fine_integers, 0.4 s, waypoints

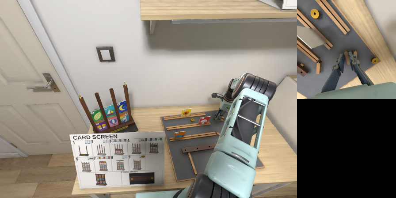R 560 -372 41, 0 0 -100, 93 -36 0, 18. Base. Camera 0 130 829, 69 -4 -72, -5 -100 0
56036,-37167,4098,-25916,-17713,-37,1800,0,0,0

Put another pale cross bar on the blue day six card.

56085,-37172,3557,-25942,-17724,-45,1800,0,-9,-1
